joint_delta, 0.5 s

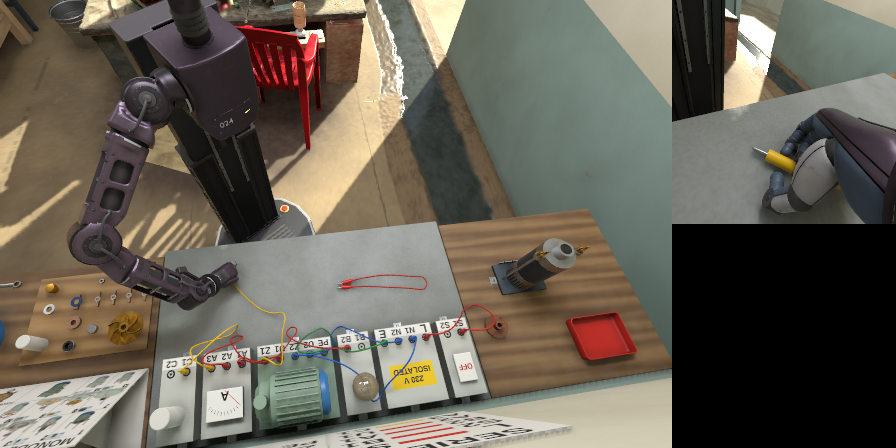R joints 49 60 -106 81 -48 47 87, 267 -254 -2, -36 2 -93, 5 100 0, 12, tips 14 18 90, 15 49 92, 5 36 62, -8 34 56, -18 33 50. Torso joints 788. Base. Camera 738 -250 1026, -32 33 -89, 67 74 3

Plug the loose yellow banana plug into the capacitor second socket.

R500498500499500500500488t501514496i502486493m500500498r500500498l500500499 B500500500
